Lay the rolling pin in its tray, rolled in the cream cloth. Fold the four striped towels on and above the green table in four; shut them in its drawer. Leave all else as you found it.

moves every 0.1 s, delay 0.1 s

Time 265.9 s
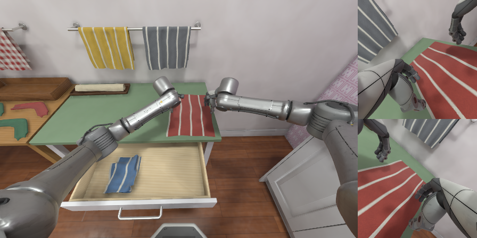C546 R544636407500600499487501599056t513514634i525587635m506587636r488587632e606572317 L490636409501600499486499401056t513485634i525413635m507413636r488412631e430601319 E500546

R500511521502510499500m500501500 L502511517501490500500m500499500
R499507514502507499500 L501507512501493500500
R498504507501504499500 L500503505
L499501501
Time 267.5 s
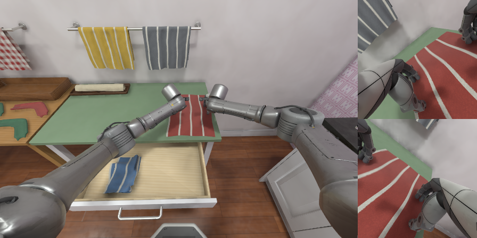C546 R545651420500600500500500600058t513514634i525588635m506588636r488588632e593581321 L492651420500600500499500400058t513487634i525412635m507412636r488411631e442600320 E500546

hold
hold
R499499499
R499499499
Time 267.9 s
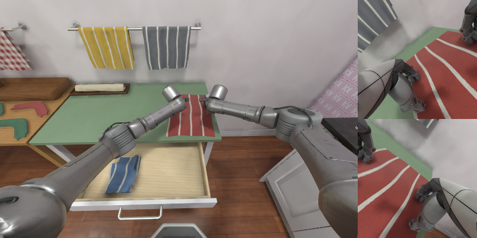C546 R545651420500600500500500600058t513514634i525588635m506588636r488588632e593581321 L492651420500600501500501400058t513487634i525412635m507412636r488411631e443600320 E500546

R499500499 L499500498
L499501498
R499501498
R499501498 L499500499
R500501499 L499501499m499500500
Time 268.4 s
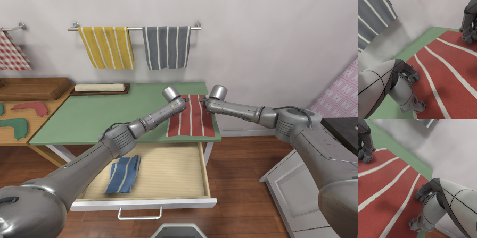C546 R545652420500600501500499600058t513514634i525588635m506588636r488588632e593582321 L492652420500600501500501400058t513487634i525412635m507412635r488411631e443600319 E500546

R500501499
Rm500501500 L499502498
R499502499
hold
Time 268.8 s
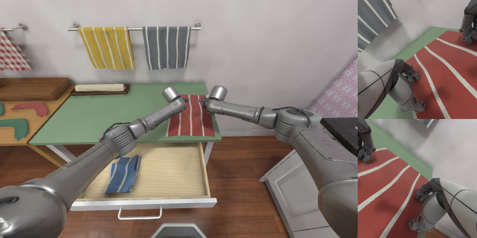C546 R545652421500600501500499600058t513514634i525588635m506588635r488588632e593582321 L492652421500600501500501400058t513486634i525412635m506412635r488411631e443601320 E500546

L499502499
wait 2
R500502498t500502500i500498500m500499500r500498500 Lt500498500i500502500m500501500r500502500
R500502497t500504500r500496500 L499502497t500496500r500505500
R500503496t501511499i500494500m500497500r500495500 L499503496t501489500i500506500m500503500r500506500
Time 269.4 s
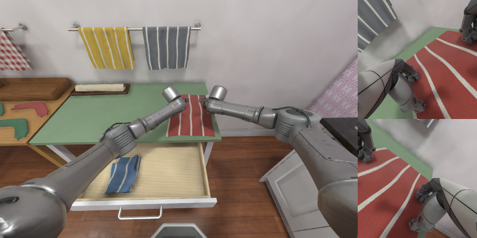C546 R545652420500600501500499600057t513514634i525587635m506588635r488586632e593582321 L492652421500600501500501400057t513486634i525413635m506412635r488413632e443601320 E500546

R499503496t501518497i499491499m500494499r500496500 L499503496t501481498i499510499m500505500
R499503496t501521497i499489499m500493499r500497500 L499503496t501479497i499512499m500507499r500503500
R500502496t501517497i499490499m500492499r500495500 L499503496t501482496i499511498m500508499r500505500
R500502495t500511498i500491499m500493500r500494500 L499503495t500488497i500510498m500508499r500507500
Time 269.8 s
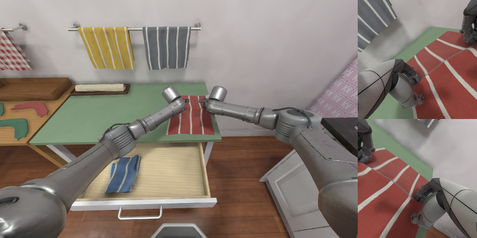C546 R544653419500600501500499600028t516535631i524577634m506581634r488581632e594582321 L492652419500600501500501400028t516465631i524423634m506420634r488419632e442602319 E500546

R500502495t499507499i500492499m500493500r500493500 L499503494t499495499i500508499m500506500r500507500
R500503495t498488504i501503502m500502502r500498500 L498502495t498513504i501496502m500498502r500501500
R500502495i501504502m500500502 L498502495t498513504i501494502m500497502r500499500
R500503495t498494502i500502501m500501501r500498500 L498503495t498509503i501496502m500499502r500501500
